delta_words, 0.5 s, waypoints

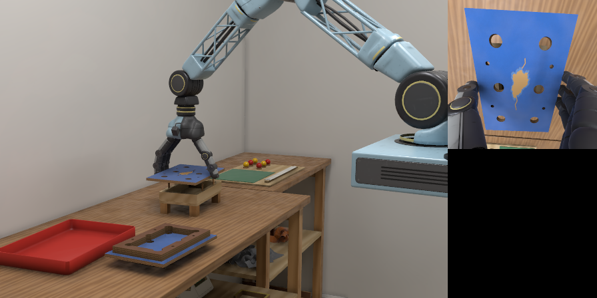R -121 370 1944, -2 100 0, -94 -1 34, 152, tips 0 -98 173, 30 82 178, 0 83 178, -30 83 177. Camera 495, 0 15 99, 100 0 0

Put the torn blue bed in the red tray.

R left 105 up 2 near 170 tipnear 1 cw 1 tipright 4 close 10t500510505i500494502m500495501r500494502
